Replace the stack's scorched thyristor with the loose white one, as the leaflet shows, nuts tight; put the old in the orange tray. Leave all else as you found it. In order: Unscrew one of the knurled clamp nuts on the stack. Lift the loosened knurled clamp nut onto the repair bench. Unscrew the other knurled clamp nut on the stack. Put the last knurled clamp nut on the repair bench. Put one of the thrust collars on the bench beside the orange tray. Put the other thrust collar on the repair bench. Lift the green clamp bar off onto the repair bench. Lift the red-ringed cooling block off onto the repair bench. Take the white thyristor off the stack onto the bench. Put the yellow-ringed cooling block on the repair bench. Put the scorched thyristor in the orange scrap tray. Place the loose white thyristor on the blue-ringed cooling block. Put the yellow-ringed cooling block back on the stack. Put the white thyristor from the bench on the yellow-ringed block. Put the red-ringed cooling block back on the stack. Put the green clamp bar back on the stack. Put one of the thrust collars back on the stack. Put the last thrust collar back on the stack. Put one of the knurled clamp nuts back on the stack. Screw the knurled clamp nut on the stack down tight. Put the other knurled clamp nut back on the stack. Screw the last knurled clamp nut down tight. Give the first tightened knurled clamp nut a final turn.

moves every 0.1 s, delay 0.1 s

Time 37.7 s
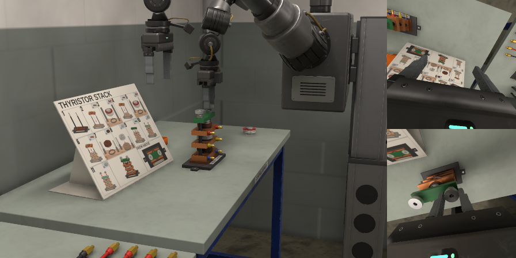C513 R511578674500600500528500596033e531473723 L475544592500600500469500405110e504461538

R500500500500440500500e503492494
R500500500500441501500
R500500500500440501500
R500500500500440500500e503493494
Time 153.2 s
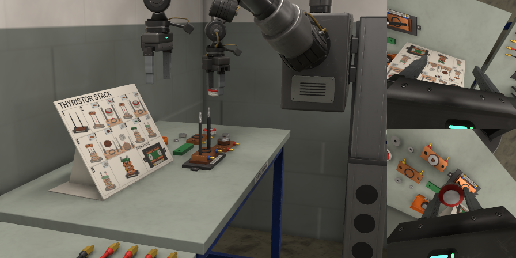C513 R516567683501600500553500415054e536474736 L475544593500600500469500405110e504461539

R479504454e479510458
R485517468
R491533482
R496547494
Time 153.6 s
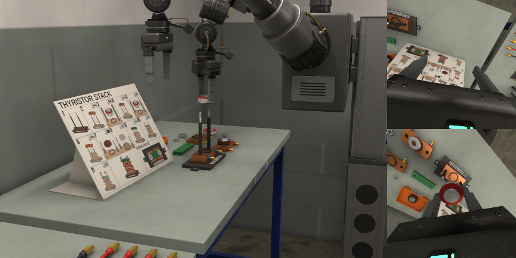C513 R508570665501600500553500415054e527478719 L475544592500600500469500405110e504461539

R499554499
R501558502
R501558501e487542496
R500551501e490538496
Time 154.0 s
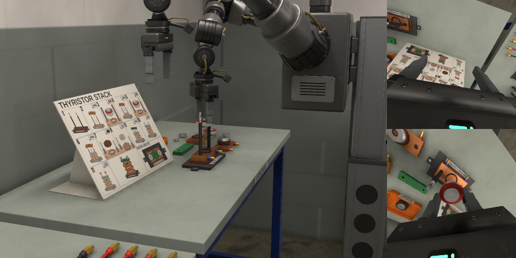C513 R507591663501600500553500415054e520494716 L475544593500600500469500405110e504461539

R501542501e493531496
R501528501e496522498
R501518501e498512498
Re499507500
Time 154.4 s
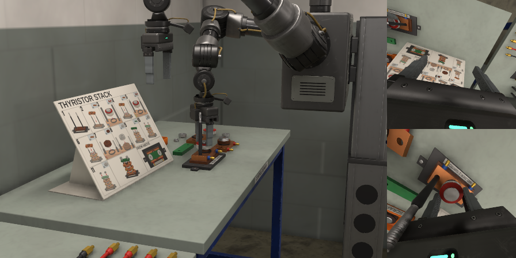C513 R507608663500600500553500415054e517507714 L475544593500600500469500405110e504461539

R500503500
hold
hold
hold
